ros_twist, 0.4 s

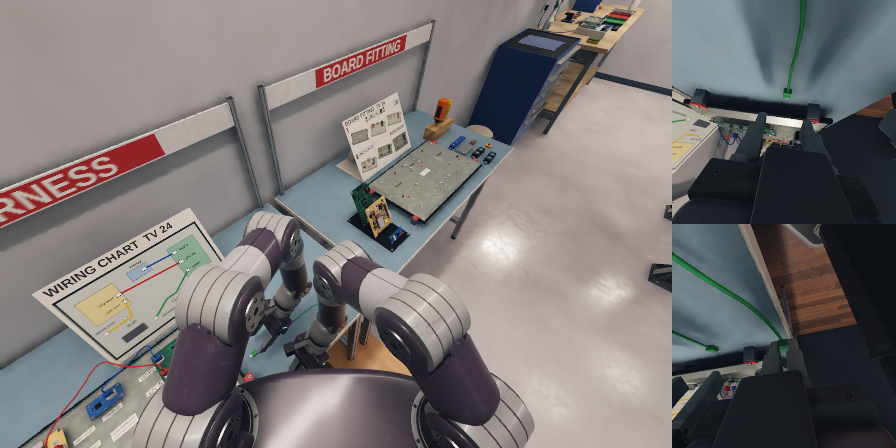R 202 115 48, -44 49 -75, -75 -67 0, 12. L 293 226 71, -44 56 -70, -79 -62 -1, 49. Base. Camera 21 0 906, 65 -1 -76, -1 -100 0

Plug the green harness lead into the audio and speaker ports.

right_twist: {linear: {x: 0.000, y: 0.000, z: 0.000}, angular: {x: 0.00, y: 0.00, z: 0.00}}
right_gripper: {position: 0.000}
left_twist: {linear: {x: -0.005, y: 0.007, z: -0.020}, angular: {x: 0.00, y: 0.00, z: 0.04}}
left_gripper: {position: 0.027}
cmd_vel: {linear: {x: 0.000, y: 0.000}, angular: {z: 0.000}}
